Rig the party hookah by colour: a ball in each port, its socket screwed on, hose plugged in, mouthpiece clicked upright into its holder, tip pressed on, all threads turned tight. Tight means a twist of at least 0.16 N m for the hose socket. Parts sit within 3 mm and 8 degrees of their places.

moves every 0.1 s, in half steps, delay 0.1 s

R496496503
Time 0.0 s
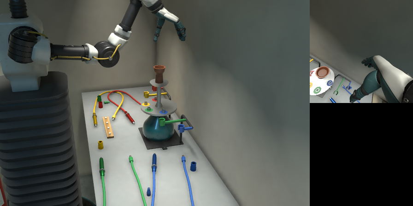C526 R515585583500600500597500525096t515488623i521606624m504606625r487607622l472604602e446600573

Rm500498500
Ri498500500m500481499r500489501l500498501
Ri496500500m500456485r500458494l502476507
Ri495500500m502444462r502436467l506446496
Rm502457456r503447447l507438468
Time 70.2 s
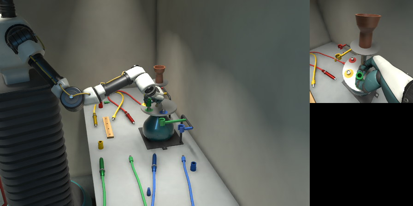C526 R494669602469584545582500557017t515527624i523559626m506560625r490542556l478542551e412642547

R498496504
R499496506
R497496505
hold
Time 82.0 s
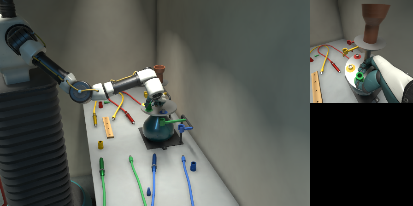C526 R494674601459584536565500576028t515525624i524568626m506568625r490540566l479539559e420638557

R495496497500500500500
hold
hold
R498496504498504499500t500505500i500494500m500495500
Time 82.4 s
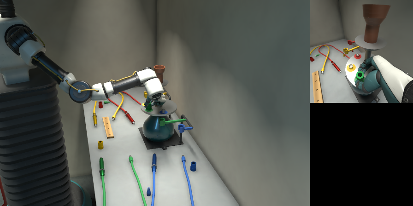C526 R494674600458584536565500576027t515526624i524568626m506568625r490540566l479539559e420638557

R496496503498510499500
R496496498500518500500t500501500i500494500m500495500
R495498497500528500500t500499500i500494500m500495500
R493498496500548500500i500496500m500495500
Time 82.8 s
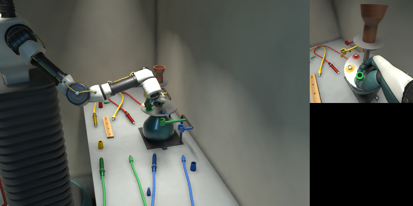C526 R494674600462584539572500570021t515527625i524562626m506564626r490540566l479539559e417639554

R490498497500568500500t501510498i499496499m500497499
R488498496500578500500t502518496i499493497m500494497r500500497l500500498
R488498498500578500500t503524493i498490496m500491495l501500497
R488498501500576500500i498489495m499490495r500500497
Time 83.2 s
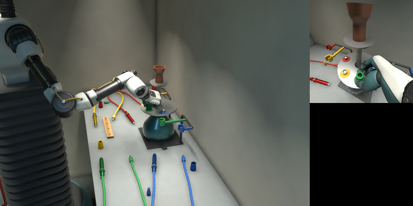C526 R494674600484584552596500528018t514529624i524561626m506563626r490540564l479539558e404645541

R490498502500576500500t503520493m499489495r500500497l501501497
R489498503500576500500r500500497
R489498503500578500500l500500498
R489498503500580500500r500500497l500500498
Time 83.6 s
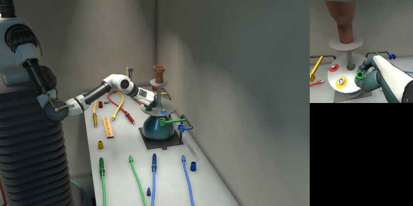C526 R493674600514584553597500474017t514530624i524561625m506563625r490540561l479540555e392656547

R491498504500586500500
R490498506499590502500r500501497l500501498
R491498509499594502500
R491498509499596502500
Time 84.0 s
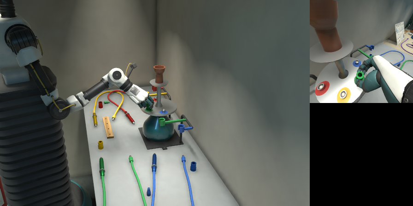C526 R493674600543584534563500422017t515530624i524561625m506563625r491540558l479540553e386666574

R492498512499596502500r499501499l500501499
R494498512501596503500
R494498512500590500500
R496498512500578500500t502520494r500502499l500501499
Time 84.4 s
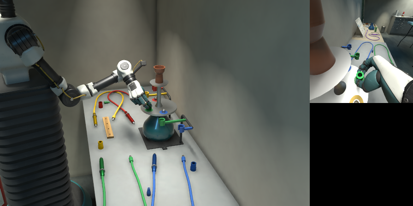C526 R493674600555584499498500400017t515529624i524561625m506563625r490541557l478541552e393661599

R495496509500558500500
R495496506502530501500
R495496504
hold
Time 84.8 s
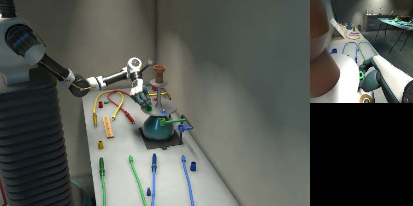C526 R493674601552583480465500406017t515529624i524561625m506563625r490543556l478542551e403651608

R496496503502500501500
hold
R495496504
Rt501512497i499493498m500494498
R496496503500494500500t500502500i500499500m500499500
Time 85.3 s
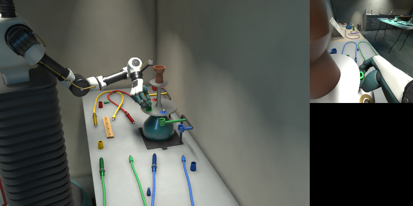C526 R493674601551584480464500407017t515529624i524561625m506563625r490543556l478542551e404651608

R495498502502486501500t500498500i500502500m500502500
R496498500502474501500t500496500i500504500m500504500
R496498498500456500500m500504500
R498498495500428500500
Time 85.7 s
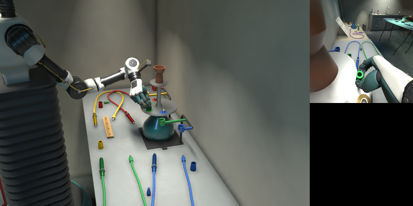C526 R492674601553584488478500403024t515527624i524565626m506566625r490543556l478542551e401654606

R498498490500406500500
R500496487500394500500
R501494489500394500500i500501500
R504494493501402498500i499502500r500499502l500500503
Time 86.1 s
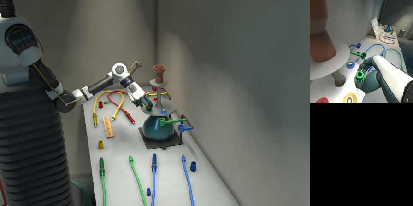C526 R493674600548584524544500410026t515525624i524566626m506568625r490543556l478542551e389665590

R506496497501408498500r500498506l500499504
R505496498500412500500t500501500r500498505l501497506
R504496500500416500500r500497505l500498503
R504496500502420501500r500498503l500500502
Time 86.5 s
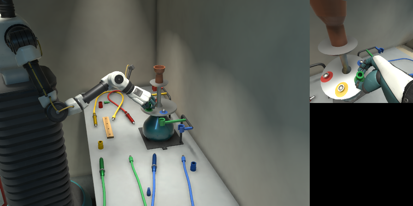C526 R493674600524584549590500457027t515525624i523567626m506568625r490541561l478540556e388663561

R505496498502422501500r500499503l500500502
R508496497500424500500
R510496498499424502500
R511496501501424503500r500501501l500500501
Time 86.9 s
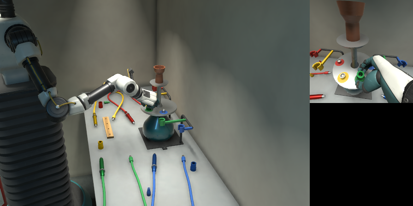C526 R493674600494584553599500512027t515526624i523567626m506568625r490539564l478540558e396651541

R510496503502424501500r500501501
R507494504500426500500r500501501
R503494506500428500500l501499501
R501494507501442498500r500500501
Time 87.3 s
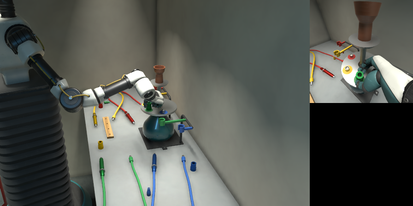C526 R494674600466584542579501562027t515526624i523567626m506568625r490540565l478540559e411643548

R497494505501470498500
hold
Rt501501500
R496496498500500500500
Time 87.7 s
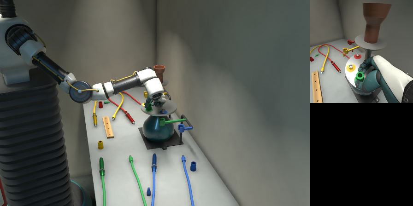C526 R494674600459584535565500576027t515525625i523567626m506568625r490540566l479539560e420638557

hold
hold
R496496503500504500500t500506500i500495500m500495500
R497496501500510500500
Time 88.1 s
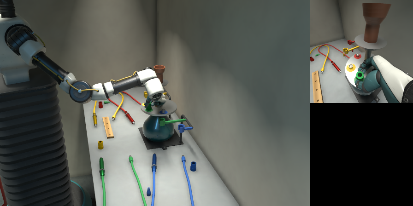C526 R494674600458584536565500576026t515526625i523567626m506568625r490540566l479539560e420638557

R496496498500518500500t500501500i500494500m500495500
R495496497498528499500i500494500m500495500
R493498496498550499500i500494500m500499500
R490498497500568500500t500509498i500497499m500498499
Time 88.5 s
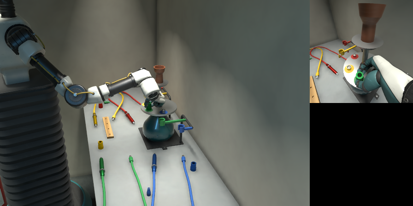C526 R494674600465584541577500564021t515526625i524561626m506563626r490540566l479539560e416640552

R488498496500576500500t502518495i499495497m500495497r500500497l500500498
R488498498500576500500t503525493i498492496m500491496
R490498502500576500500t503523493i498489496m499489496r500500497l501500497
R491498504500576500500m499488495r500500497l501501497
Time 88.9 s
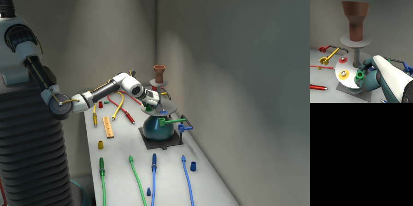C526 R493674600491584553599500515018t514530624i524562626m507564626r490540564l479539558e401647540

R491498504500576500500r500500497
R491498504500580500500t504521493r500500497l500500498
R491498504500582500500r500500497l500500498
R492498507500584500500
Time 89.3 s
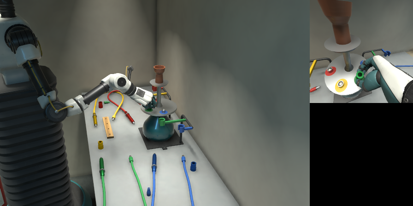C526 R493674600522584550592500460017t514530624i524562626m506564626r490540561l479540555e390660552

R492498507500590500500t504521493r500501497l500501498
R491498509501594503500
R493498510501596503500
R494498511499596502500r499501499l500501498
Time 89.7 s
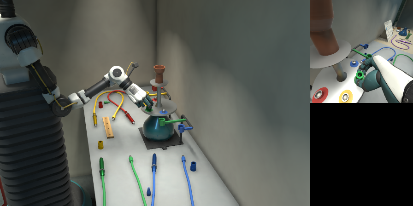C526 R493674600548584527548500412017t515530624i524562626m506563625r491541558l479541553e387666581

R496498512499596502500
R496498512500592500500
R497498510500580500500i497489496r500501499
R498496508500558500500
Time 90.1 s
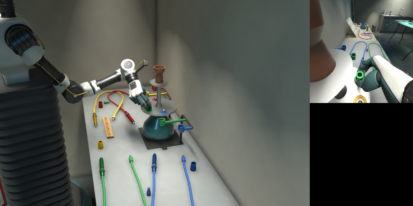C526 R492674601554583491483500401017t515530624i524561626m506563625r490541557l478541551e397658603

R497496505502530501500
hold
hold
R496496503500494500500t503518494i499490496m500491496r500501500
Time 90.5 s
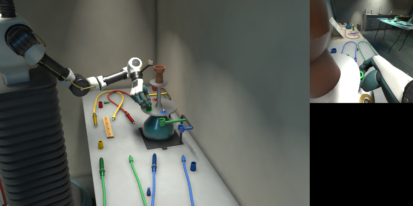C526 R492674601551584480464500407018t515530625i523562626m506563625r490542556l478541551e404651608

R497498501500490500500t501508498i499496499m500496499
R496498500500478500500t500499500i500501500m500501500r500499500
R496498498503462499500t499497500i499503500m500503500r500499500
R498498495503436499500t499495500i500504500m500505500
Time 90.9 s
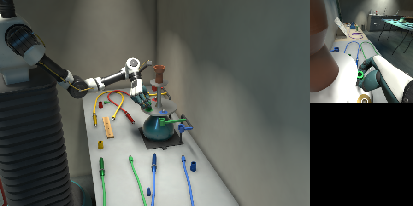C526 R492674601552584486475499403020t516529625i524564626m506564625r490542556l478541551e402653607

R500498491500410500500
R501498489500396500500
R501496489501394498500i500502500
R502494492501398498500t500501500r500498503l501498502
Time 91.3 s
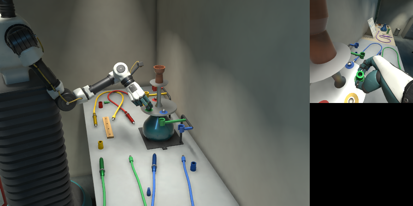C526 R493675600549584521538501407028t515525625i524567626m506568625r490542556l478541551e390664593

R503494495499404497500t500501500i500501500r500499506l500498505
R504494497501410498500l500499504
R505494498500414500500r500500504l500499503
R505494498500418500500l501500504
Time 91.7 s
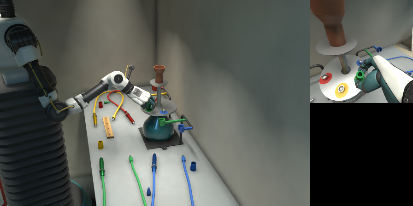C526 R493674600526584548588500452028t515525625i524568626m506568625r490540562l478540555e387664563

R506496501502420501500r500500502
R506496501502422501500r500500502
R507494499502424501500r500500502l500500502
R509496500500424500500r500500502
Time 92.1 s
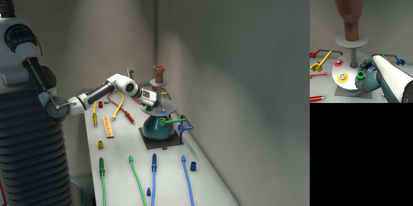C526 R493675600495584554600500508028t515526625i524568626m506568625r490540564l479539559e396652543

R509494500500424500500
R507494504502424501500
R506494505501426498500
R503494508501436498500
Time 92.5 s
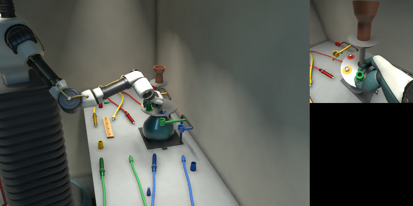C526 R494675600467584544581501559028t515526625i524568626m506568625r490540566l479539560e410643547

R497494505500462500500
R496494503500486500500
hold
hold
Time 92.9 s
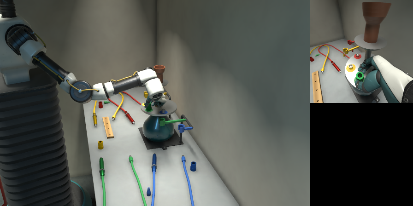C526 R494674601458584536565500576028t515525625i524568626m506568625r490540566l479539560e420638557

hold
Rt500502500i500497500m500499500
R496496503500504500500t500506500i500493500m500495500
R496496500500510500500
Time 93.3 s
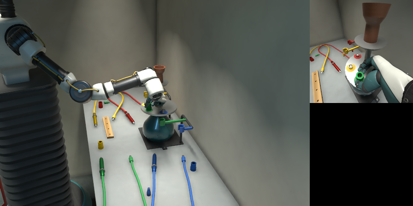C526 R494674600458584536565500576027t515526625i524567626m506568625r490540566l479539560e420638558

R495496497500518500500t500501499i500493499m500495500
R495498497498528499500t500500499i500493499m500495500
R495498497498548499500i500498499m500498500
R490498497500568500500t501511498i499496499m500498499r500500499l500500499
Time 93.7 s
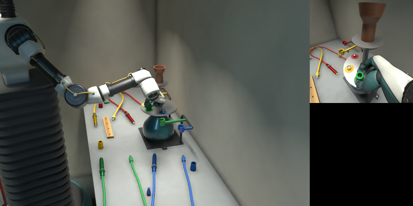C526 R494674600465584541577501564020t515526624i524560626m506563626r490540566l479539560e416640552

R488498496500578500500t502520495i498494498m500495497r500500497l500500497
R488498498500578500500t503526493i498490497m500492496l501500497
R490498502500576500500t503522493i498488496m500490496r500500497
R492498503500576500500m499489495r500500497l501501497
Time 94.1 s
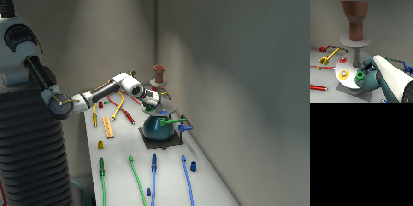C526 R493674600491584553599501515017t514531624i524562626m506564625r490540563l479539557e400647541

R491498504501576498500m499488495
R491498504501578498500r500500497
R491498504500582500500t504520493r500500497l500500498
R492498507499586502500
